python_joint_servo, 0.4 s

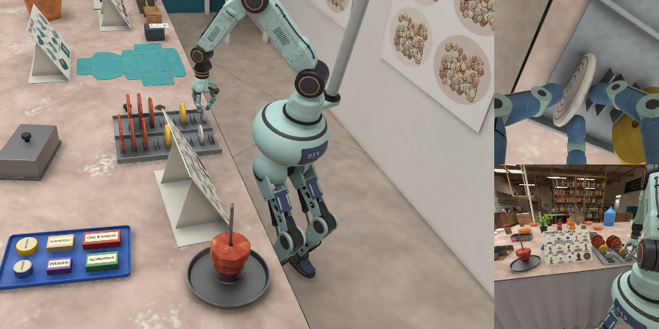R joints 143 41 113 10 34 -40, -399 -277 68, 0 1 -100, -35 -94 -1, 28, tips 0 -23 146, 19 11 146, -19 11 146. Torso joints 237. Base. Camera 1196 -1258 1060, -65 51 -56, 58 81 6
arm.servo_j([2.489, 0.709, 1.980, 0.168, 0.592, -0.706])
arm.gripper.move(0.028)
arm.move_thumb(0.000, -0.023, 0.146)
arm.move_index(0.019, 0.011, 0.146)
arm.move_middle(-0.019, 0.011, 0.146)
torso.move(0.237)
base.move(0.000, 0.000, 0.000)

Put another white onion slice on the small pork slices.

arm.servo_j([2.488, 0.711, 1.983, 0.170, 0.587, -0.707])
arm.gripper.move(0.021)
arm.move_thumb(0.000, -0.019, 0.146)
arm.move_index(0.016, 0.009, 0.146)
arm.move_middle(-0.015, 0.009, 0.146)
